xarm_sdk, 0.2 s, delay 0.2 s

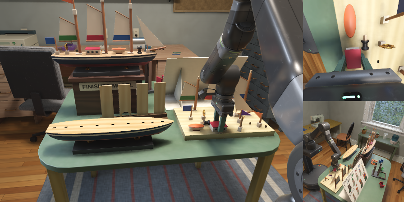R 585 -128 45, 0 0 -100, 100 -9 0, 43. Base. Camera -97 303 524, 88 -18 -44, -19 -98 2
arm.set_servo_cartesian([585.5, -128.2, 45.4, 179.9, 0.0, 84.8])
arm.set_gripper_position(333)
base.move(0.0, 0.0, 0.0)

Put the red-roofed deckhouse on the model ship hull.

arm.set_servo_cartesian([586.0, -128.2, 60.2, 179.9, 0.0, 84.9])
arm.set_gripper_position(256)
